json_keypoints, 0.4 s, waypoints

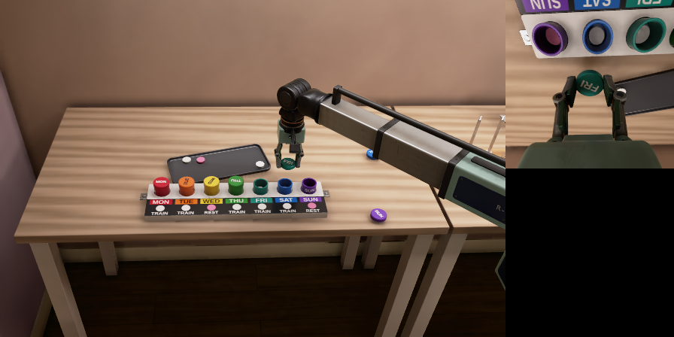R 574 -558 924, 0 0 -100, 100 2 0, 43. Base. Camera 753 573 1842, -5 -77 -64, -100 4 3
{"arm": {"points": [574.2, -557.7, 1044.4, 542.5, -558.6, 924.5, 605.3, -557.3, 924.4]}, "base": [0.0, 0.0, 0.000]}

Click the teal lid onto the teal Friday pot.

{"arm": {"points": [650.8, -499.6, 1060.4, 624.2, -499.7, 940.3, 678.3, -499.0, 940.5]}, "base": [0.6, 0.1, 0.000]}
